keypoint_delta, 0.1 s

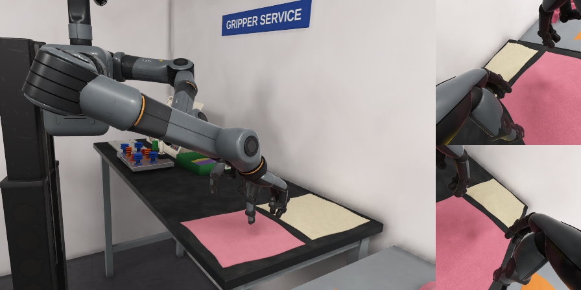R 128 353 750, 1 100 2, 83 -2 56, 62, tips 17 7 124, 27 86 125, 6 86 124, -13 41 66. L 44 353 904, 0 100 0, -96 0 -28, 66, tips 17 -5 123, 27 -88 125, 6 -88 124, -13 -40 67. Base. Camera 452, 1 24 97, 100 -4 0

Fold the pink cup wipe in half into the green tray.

R499525498496501498504501503t500500500i500501500r500500499 L501526501494499499502500502t500500500i500500500m500500500r500500500 B500500500
